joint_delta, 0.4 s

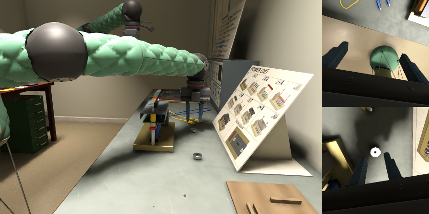R joints 100 7 -102 62 -76 85 -34, 943 108 860, 0 0 -100, 100 -5 0, 36. L joints 132 56 -111 110 116 -96 51, 672 310 1091, 0 1 -100, 0 -100 -1, 110. Torso joints 474. Camera 841 -711 1107, -4 97 -24, 100 4 1

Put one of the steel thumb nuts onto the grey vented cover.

R498500499499498498500500 L500500500499500500500500
